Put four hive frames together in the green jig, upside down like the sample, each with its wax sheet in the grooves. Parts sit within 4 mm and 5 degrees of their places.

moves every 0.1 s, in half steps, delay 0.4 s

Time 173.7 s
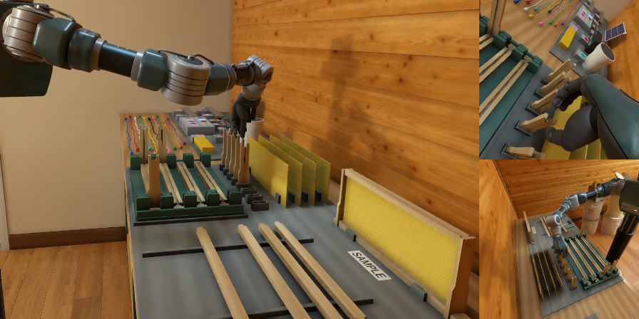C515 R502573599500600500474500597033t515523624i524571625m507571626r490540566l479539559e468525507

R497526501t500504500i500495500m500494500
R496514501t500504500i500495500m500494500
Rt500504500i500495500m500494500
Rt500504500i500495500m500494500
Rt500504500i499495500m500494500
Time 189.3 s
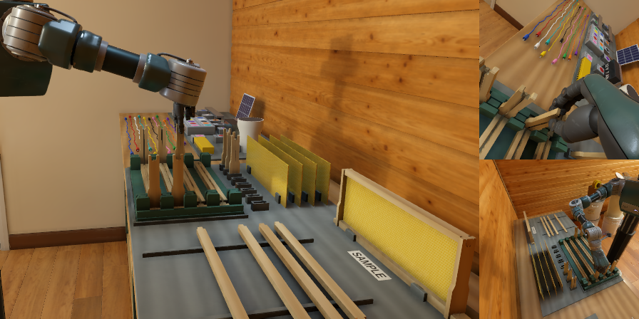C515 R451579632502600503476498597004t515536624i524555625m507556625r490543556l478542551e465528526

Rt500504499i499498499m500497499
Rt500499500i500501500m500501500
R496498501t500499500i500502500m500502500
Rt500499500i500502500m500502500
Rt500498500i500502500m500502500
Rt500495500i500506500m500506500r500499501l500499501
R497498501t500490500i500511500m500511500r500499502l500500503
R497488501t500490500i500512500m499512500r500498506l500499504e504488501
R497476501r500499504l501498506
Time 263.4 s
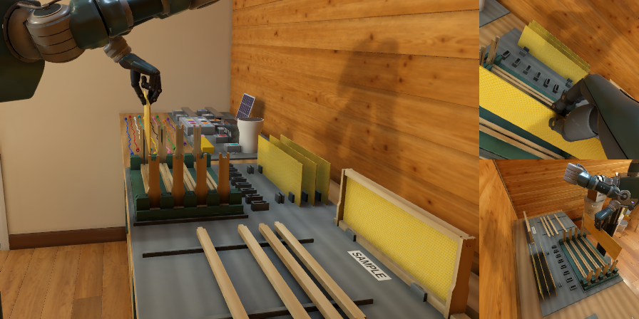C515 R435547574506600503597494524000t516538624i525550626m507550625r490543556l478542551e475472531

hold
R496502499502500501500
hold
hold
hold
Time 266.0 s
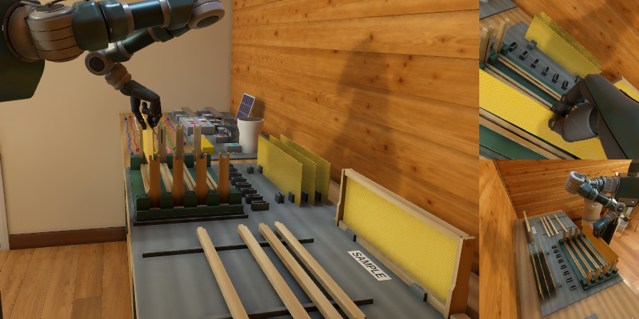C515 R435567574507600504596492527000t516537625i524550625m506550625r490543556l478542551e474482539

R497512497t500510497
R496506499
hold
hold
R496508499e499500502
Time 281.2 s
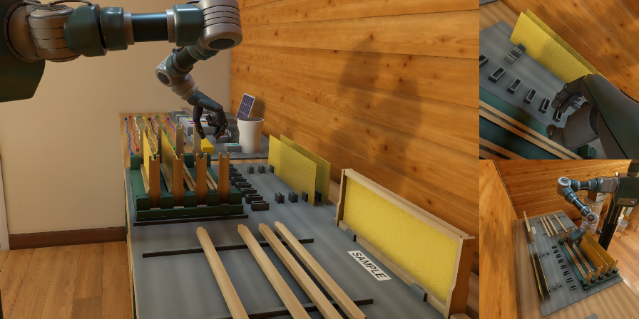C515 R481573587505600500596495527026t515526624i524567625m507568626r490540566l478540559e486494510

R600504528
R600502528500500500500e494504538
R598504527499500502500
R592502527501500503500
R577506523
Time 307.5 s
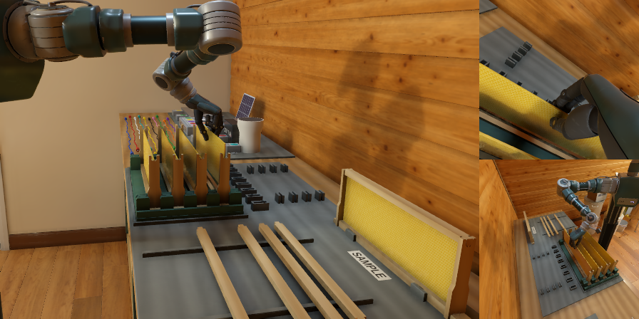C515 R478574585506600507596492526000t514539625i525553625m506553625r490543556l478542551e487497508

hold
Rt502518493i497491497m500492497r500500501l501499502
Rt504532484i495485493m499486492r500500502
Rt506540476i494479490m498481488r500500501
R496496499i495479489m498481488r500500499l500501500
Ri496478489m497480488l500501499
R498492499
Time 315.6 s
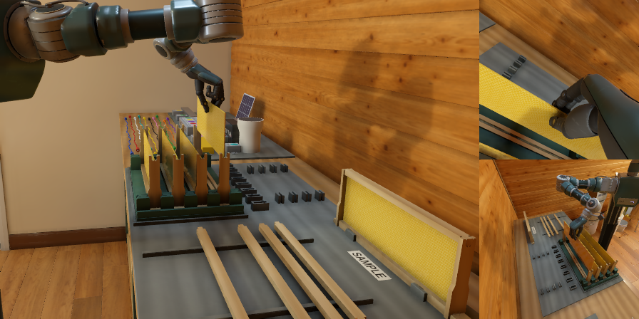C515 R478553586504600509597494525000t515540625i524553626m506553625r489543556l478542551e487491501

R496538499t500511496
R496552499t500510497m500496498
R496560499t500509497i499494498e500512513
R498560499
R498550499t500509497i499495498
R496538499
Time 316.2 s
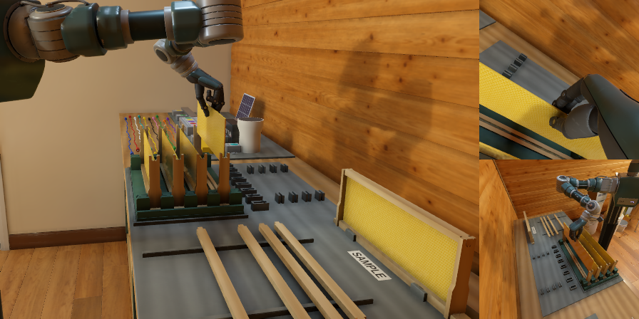C515 R478558585504600509597494525000t515540625i524553626m506553626r489543556l478542551e487493502

R496524499
R496518499
R496514499
R496510499
R498506499
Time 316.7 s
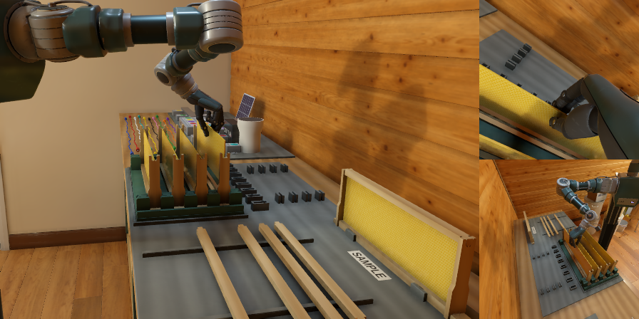C515 R478572585504600509597494525000t515539625i524553626m506553626r489543556l478542551e487496506

hold
hold
hold
R496506499
R496516499
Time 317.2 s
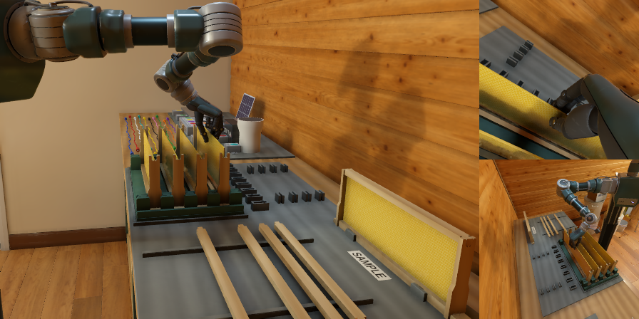C515 R478576585504600509597494525000t515539625i524553626m506553626r489543556l478542551e487498507

R496524499
R496528499
R496524499
R498518499e500500506
R498508499
hold
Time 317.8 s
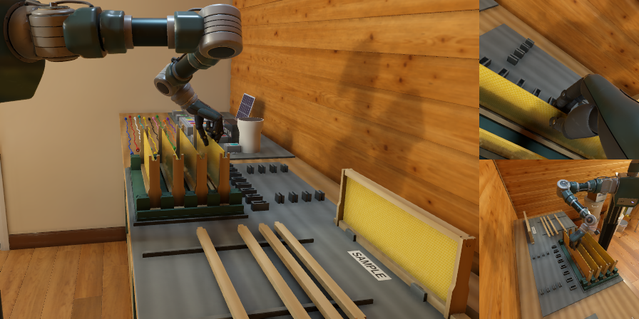C515 R478579585504600509597494525000t515539625i524553626m506553626r489543556l478542551e487499508

hold
hold
Rt500506498i499497499m500498499r500500501
R497500497t500502500i500499500m500499500r500500501
Rt500499500i500501500m500501500r500500499
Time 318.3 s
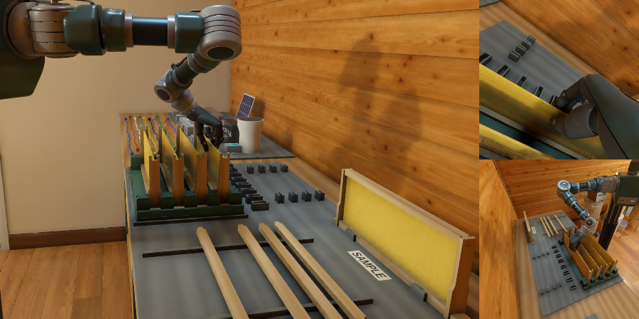C515 R478583585504600509597494525000t515540625i524553626m506553625r489543556l478542551e487500510

Rt500499500i500501500m500501500r500500499
Rt500498500i500502500m500502500
Rt500498500i500503500m500503500
Rt500495500i500506500m500506500r500499501l500499501
R496496499t500490499i499511499m500510499r500497503
R496486499t500489499i499512499m500511499r500498506l501498505
R498474499m500508500r500499504l501499504
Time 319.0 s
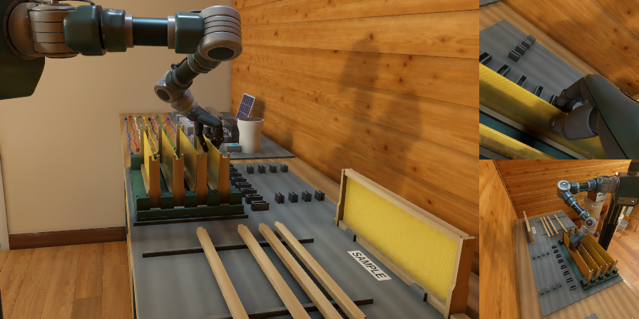C515 R478583585504600509597494525002t515537625i525555626m506555626r490543556l478542551e487500509

R499454497t500496500i500504500r500501505
R501442496r500500505l501499503
R513450485
R528468473498500499500l501499503
R548484455
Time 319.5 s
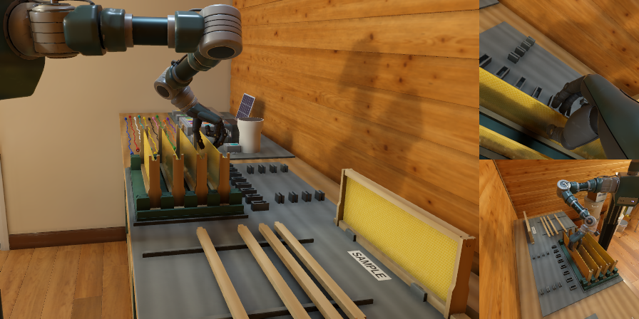C515 R478580585504600509597494525027t515526624i524568625m506567625r490541561l478540555e487499508

R562492438
R567498421497500501500l500501501
R567502414
R564508411498500499500
R558514410498500499500
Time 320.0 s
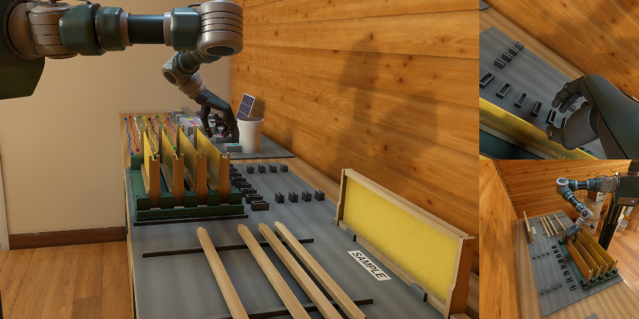C515 R486571578504600508597494525028t515525624i524568625m506568625r490541566l479538559e487497496

R551518405497500501500e458528401
R548520402e453530405
R544524401497500501500e449526410
R540526402e447524422
R536530400498500499500
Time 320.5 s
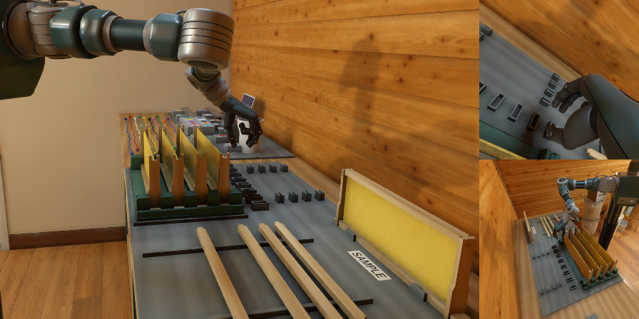C515 R503573555503600506597495526028t515525624i524568625m506568625r490541566l479539559e482503468

R532532399498500499500
R530532400
R532532401497502501500e453500451
R532532401496502501500e457500459
R532532401e462494467
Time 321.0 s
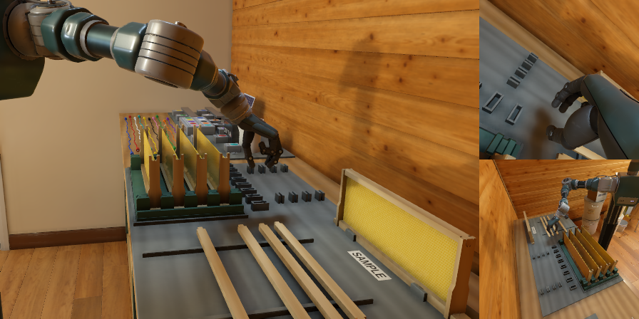C515 R515580529502600505597497526028t515525624i524568625m506568625r490541566l479539559e468509444

R530534400497500501500e469488473
R531534403e475490479
R531534403
R531532403498500499500
R531532403496500501500
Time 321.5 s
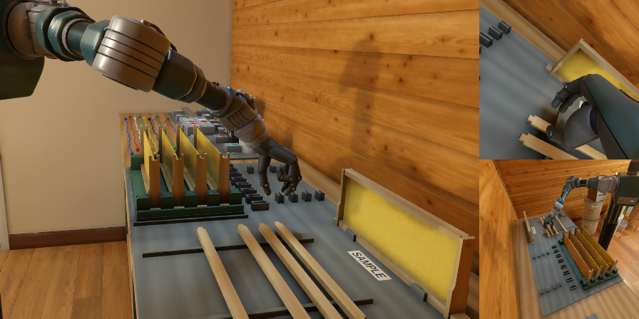C515 R523589502501600503597498525028t515525624i524568625m506568625r490541566l479539559e456509432

R529532409
R525530422
R520528439
R511526466
R504524487
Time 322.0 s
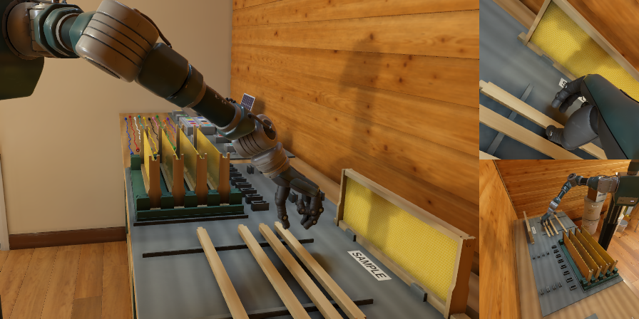C515 R532598475500600501597500526028t515525624i524568625m506568625r490541566l479539559e451504428

hold
hold
hold
R497500503
R497502501
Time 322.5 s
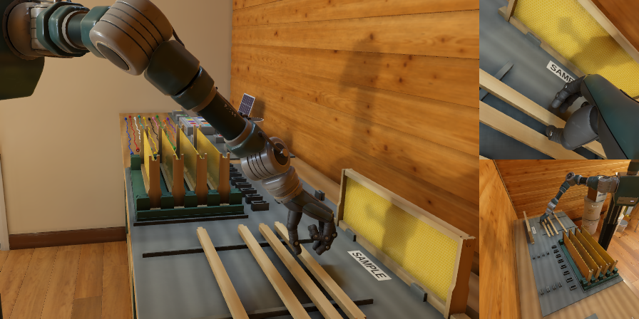C515 R536605463500600501597499525028t515525624i524568625m506568625r490541566l479539559e456501431

R499506491
R501512484
R499522489499498502500
R498528499
R497520503
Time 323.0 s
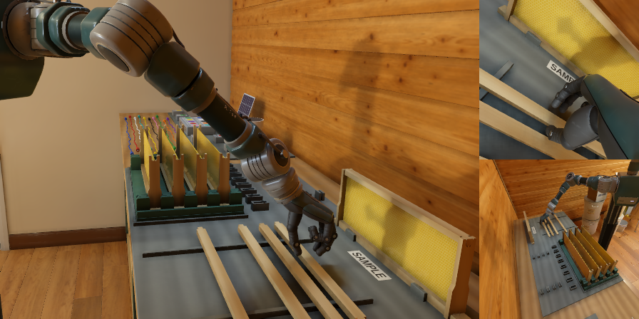C515 R536606463501600501597499525028t515525624i524568625m506568625r490541566l479539559e456502431

hold
hold
hold
hold
R497500503
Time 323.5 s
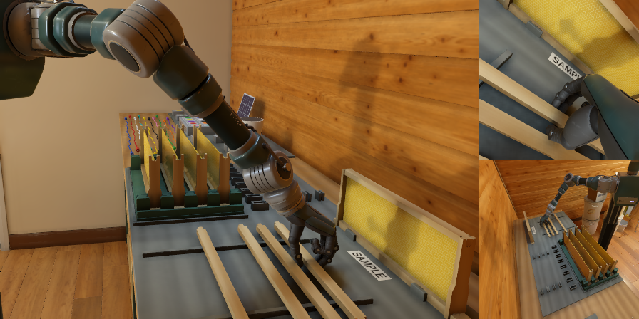C515 R537611461500600500596500526027t515526624i524568625m506568625r490541566l479539559e460502435

Rt500505500i500496500m500495500
hold
Rt500505500i500495500m500495500
Rt500504500i500495500m500496500
Rt501508498i499497499m500496498
Rt502523491i498490496m499489494r500500498l500500498
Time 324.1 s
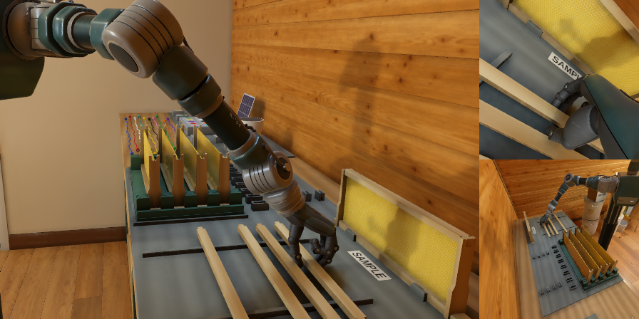C515 R537611461500600500597500526026t515526624i524568625m506567625r490541566l479539559e460503435

Rt504536482i497484493m499483491r500500497
Rt504533484i498484494m499484492l501500497
Rt504534483i498482493m499482492r500500497
Rt504535482m499482491r500500497l501501498
Rt503533484m499483492l501500498
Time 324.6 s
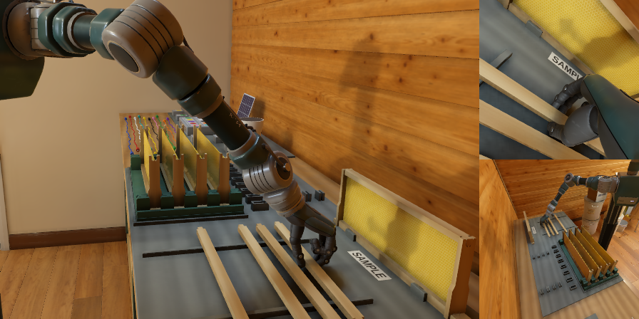C515 R537611460500600500597500526015t516532624i523563625m506562625r490541565l479539559e460503435

Rt503530486i498484494m499484492r500500497l500500498
R497494503t502527488i498486495m498486493l500500498
R496484505t502524490i498488496m499487494r500501497l500500498
R491470514t501522491i498489496m500488495r500501497l500501498
R484458524t501521492m500489495l500501498
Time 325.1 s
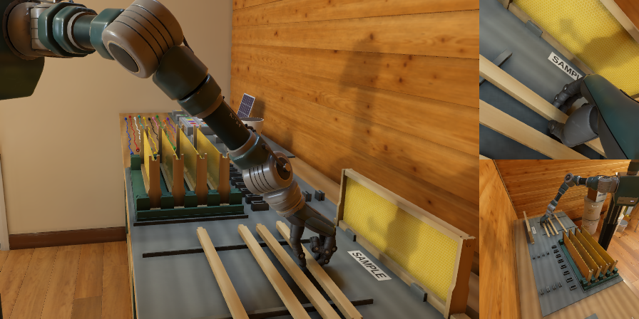C515 R537611460500600500597500526013t516534623i524563625m507562625r490541561l479540555e460503435

R473450544t501520492r500501498
R465446564t501521492l500501499e463516471
R460444578t502523491i498488496m499488495r500501499
R459444583t502527489i498487496m499486494r500502499
R460446586498500499500t503529487i498486495m500485493
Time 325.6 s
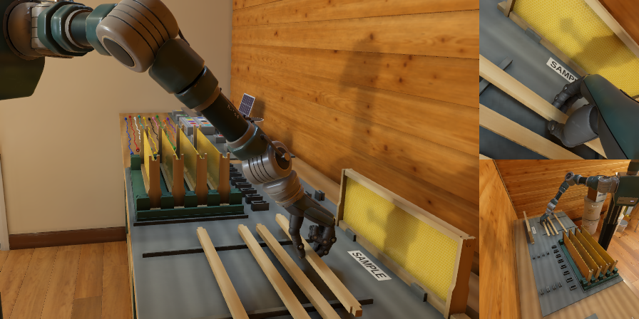C515 R536605463500600500597500526014t515533623i523563625m506562625r490541557l478540552e457500432

R460444586t503530487i498484494m500484493
R460444586
R458446585t502529488i499485495e514502509
R458448585e520510515
R457452587t502527489i499486495m499486494
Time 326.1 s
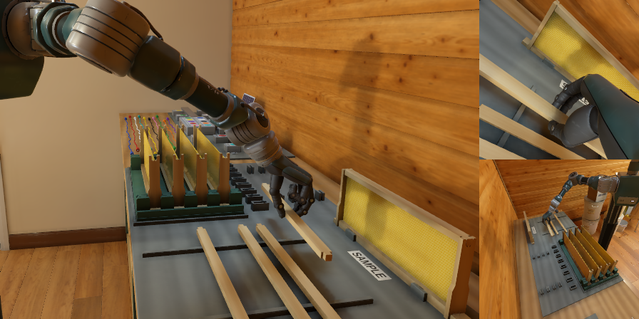C515 R526591482500600500597500526014t515533623i523563625m506562625r490543556l478541551e448503426

R457456589t502525490i498488496m499487494
R456460591t502523492i498490497m499488495
R456464593502500501500t502521492
R455468595t502520493i498491497m499489495
R452474596t502519494m500490496e560506563
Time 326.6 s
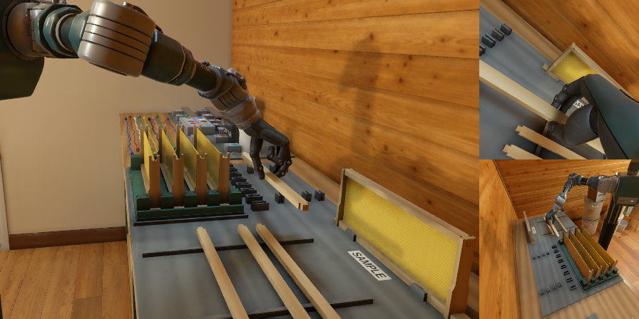C515 R516576504500600499597500526014t515533624i524561625m506562625r490543556l478541551e452504429

R452478596e562502575
R452482596e562496583
R452488598e561494593
R452492598
R452496598t501518494i499492497
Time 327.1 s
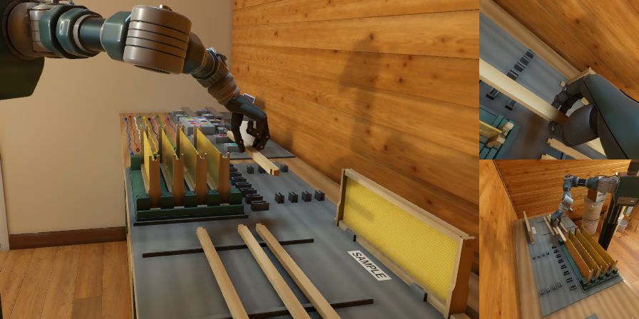C515 R504568529500600500597500526015t515532624i523562625m506562625r490543556l478541551e466504441

R450500595m499491496
R450502595
R451504594t502518494m499490496e525490617
R451504594t502520493i499491497e511490615
R454504584t502521492m499489495e505490602
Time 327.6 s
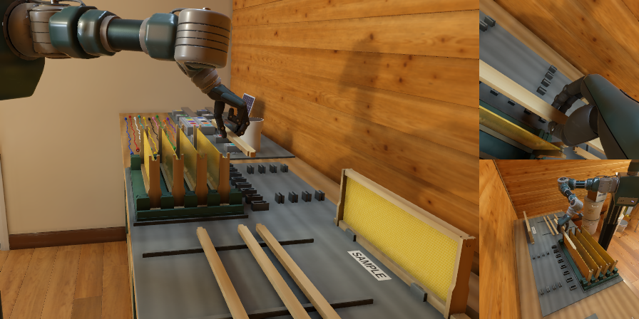C515 R492565555500600500597500526015t515532624i523562625m507562625r490543556l478541551e482502467

R463502568
R473506546
R484512524t502522492i498490497m499488495
R493512508t502523492
Rt502523491i498489496
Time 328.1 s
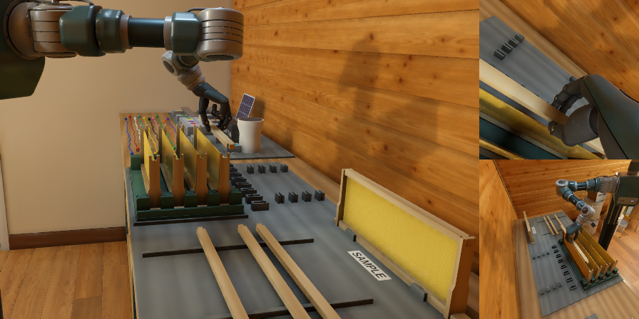C515 R481566580500600499597500526014t515532624i524562625m506562625r490543556l478541551e488500499

hold
R496498499
Rt502522492
R496500499
R497504501501498496500
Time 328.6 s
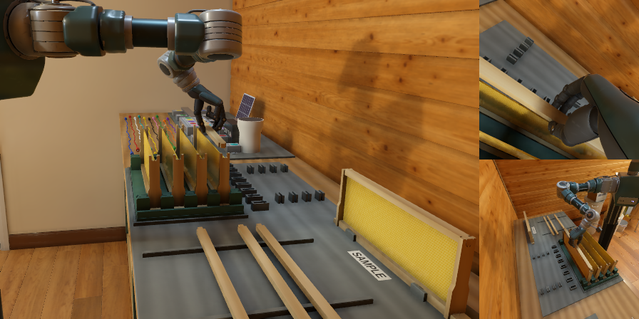C515 R477569587500600499597500526014t515533624i523562625m505562625r490543556l478541551e487500507

R497508501499496496500
R497514501
R498516499
R498516499t502521492i499490497m500489495
R498514499
R496514499
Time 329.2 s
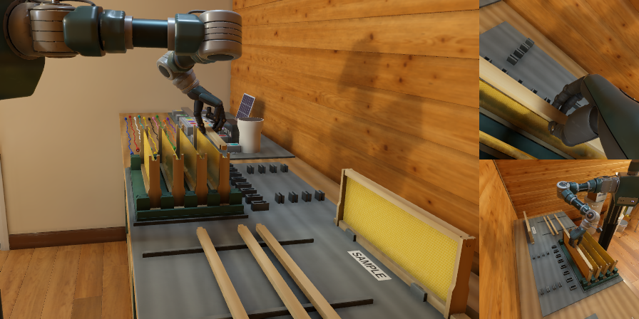C515 R477570587502600499596499527014t515532624i523562625m505562625r490543556l478541551e487501508

R496510499
hold
hold
Rt501520493
hold
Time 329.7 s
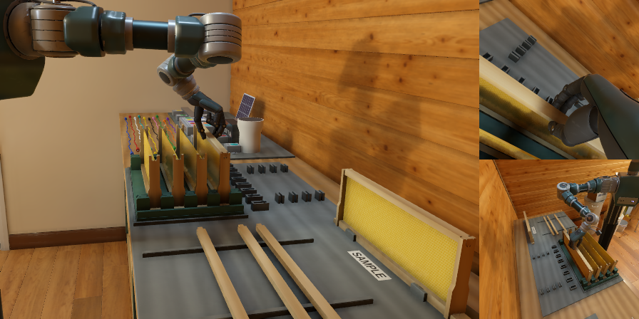C515 R477574587502600499596499528014t515532624i523562625m506562625r490543556l478541551e487502509

R497500497t501510497i499495499m500494498
R497502495t501500500i500501500m500499500
R497502495t500499500m500501500
Rt500499500i500502500m500502500
R499502497t500499500i500502500m500502500
Rt500498500i500503500m500503500
Rt500491500i500508500m500508500r500498504l500500502
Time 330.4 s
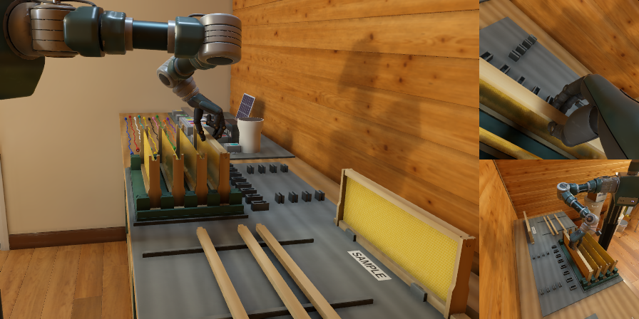C515 R477575587502600499596499528017t515531624i523563625m506562626r490543556l478541551e487503509

Rt500487500i500513500m500513500l500499503
R496492499i500510500r500498507l501497504
R496482499r500500504l501498505
R499470497r500500504l500500503
R501460490l500500503
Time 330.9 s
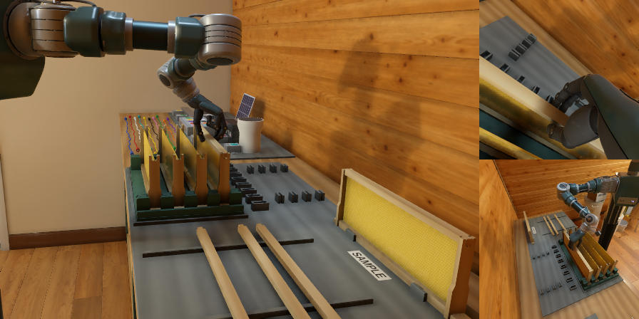C515 R478576587502600499596499528028t515525624i523569625m506569626r490542557l478541552e487503508

R507460473r499500502
R517472447l500500502
R529482423r500499501l501500502
R534486408r500499501
R536486400
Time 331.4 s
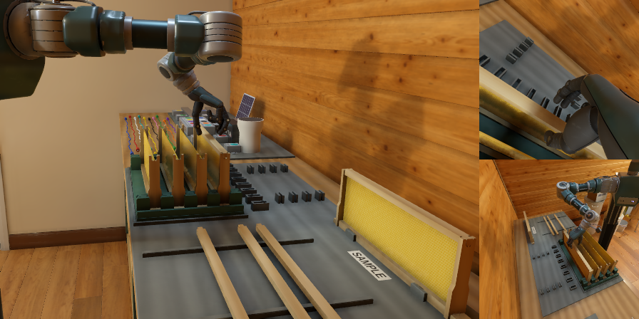C515 R478569585502600499596499528046t515517624i524577625m506578626r490541564l478539558e487501506

R537486398r500500501
R536488400r500500501
R536492400
R537498398e441514382
R537504398500502500500e434516386
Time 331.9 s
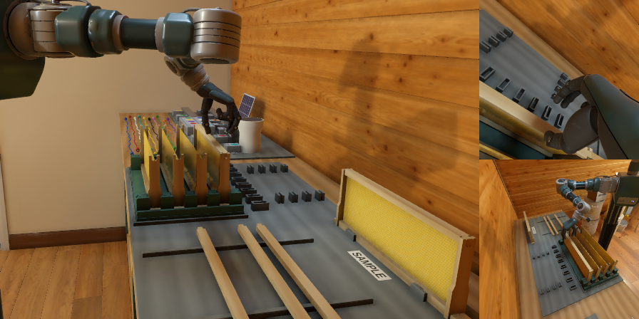C515 R487565563502600500596499528046t515516624i524577625m506578626r490540565l479539560e486501481

R537508398e427516399
R536514400e424510409
R536520400
R536526402
R535532404
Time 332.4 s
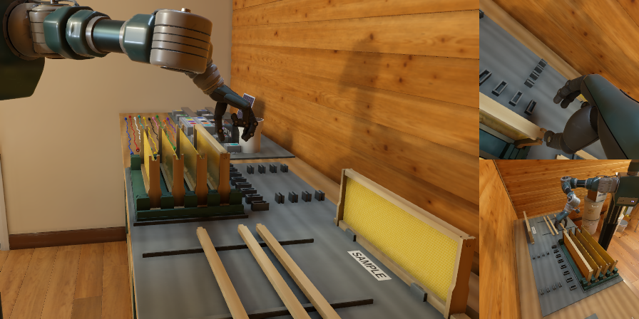C515 R497564537501600500596499527046t515516624i524577625m506578626r490540566l479539560e473504450

R534538406499502502500e441496456
R536542409e448498465
R534546412e458500474
R534550414
R531554416
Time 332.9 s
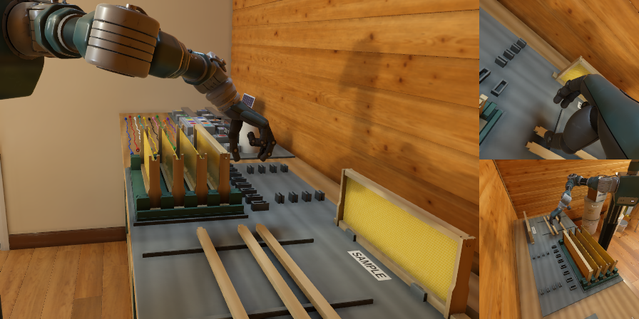C515 R507571510501600500596499527046t515516624i524577625m506578626r490540566l479539560e453504429

R531556417
R531556417
R533556418
R532556420
R530554428
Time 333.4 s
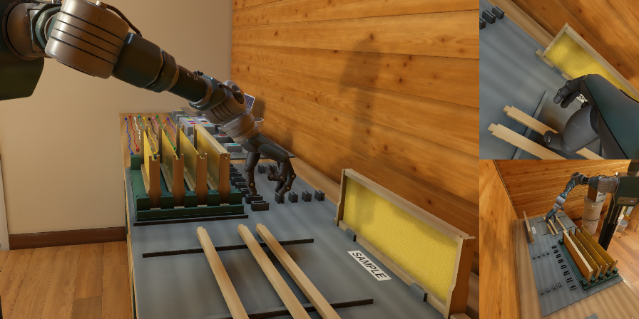C515 R516584487500600500596500526046t515516624i524577625m506578626r490540566l479539560e442504422

R524548438e525504514
R515540459e523508514
R506532481e521512513
R501520496e514514509
Re507510504
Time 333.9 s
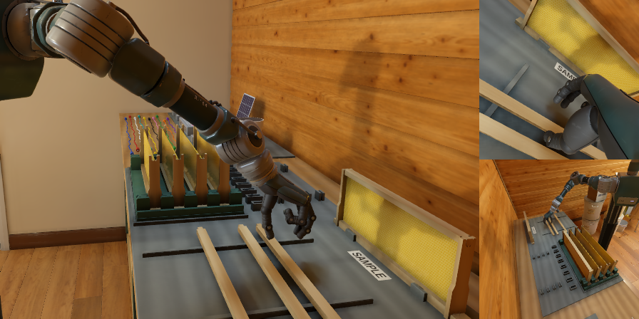C515 R525599465500600500597500526046t515516624i524577625m506578626r490540566l479539560e443502423

hold
R497498503
hold
R497512497499500502500t500506500i500495500m500494500
R495532484t500511500i500489500m500488500
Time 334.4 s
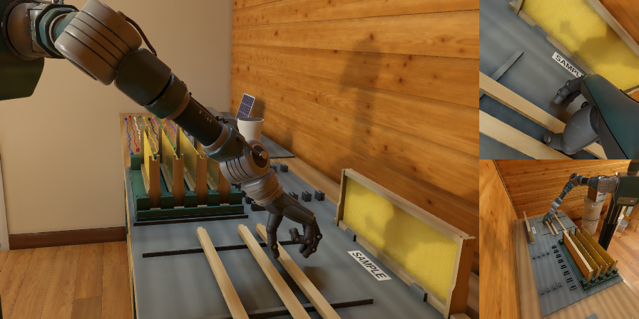C515 R527605461501600500597499526046t515516624i524577625m506578626r490540566l479539560e445505424

R495536482500498500500t500512500i500488500m500487500
Rt500511500i500488500m500488500
Rt500503500i500495500m500494500
R497498503t500503500i500496500m500496499
Rt501506498i500497499m500496498l500500499
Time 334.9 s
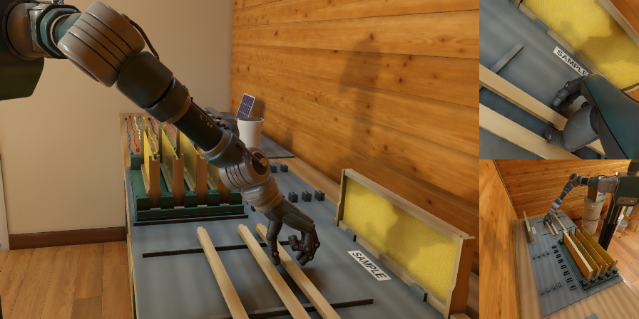C515 R526610458500600500597500526031t515523624i524570625m506570626r490540566l479539560e446506425

Rt502523492i498489496m500489495r500500497l500500498
R499494504t504535484i497483493m499483492l500500497
R497484503t504534484i497483493m499483491r500500497
R494468513i498482493m499482491r500500497l501501497
R489454528t504532486m499483492r500500497
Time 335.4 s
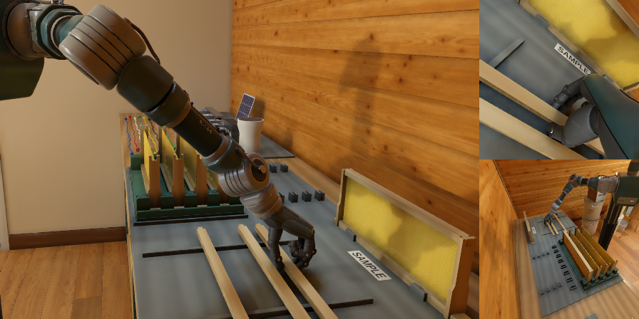C515 R526611457500600500596500527017t515530624i524562625m506562625r490540566l479539560e447507425

R485444552t503529488i498484494m498484493l501501498
R479442573t503525490i497487496m497486494r500500497l500500498
R477440585t502520493i497490497m499489495l500500498
R476438589t502516494i498492497m500491496r500501497l500500498
R475438591t501513496i499493498m500493497l500501498e507506504
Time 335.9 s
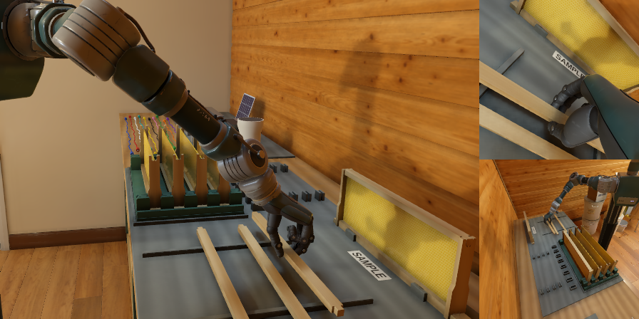C515 R525604461500600500596500527014t515532624i525560625m507561625r490540561l479540555e445504424

R475440591t501511497i500494498m500494498r500501498l500501498
R475440591500502500500t501513496i499493498m499493497r500501498
R473440592t501517494i499492497m499492496l500501499
R470442593t502519494i498491497m499491496r499501499
R468446593t502522492i498489496m500489495r499502499e540506525
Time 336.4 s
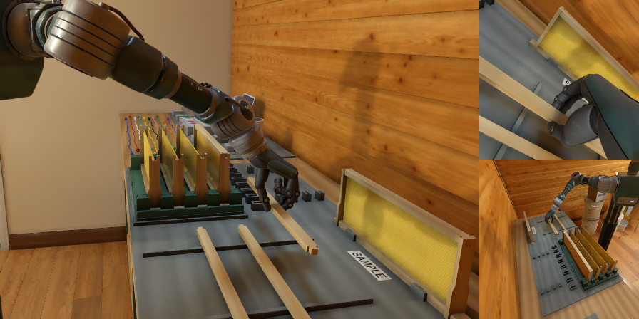C515 R519587483500600500596500527015t515531624i523561625m506561625r490541558l479541552e442504422

R464452593t503526490i498488495m500488494e548508534
R461458595i498487495r500501500e554504540
R455464595m499487494e558504548
R452468596e562500556
R448474597e566500569
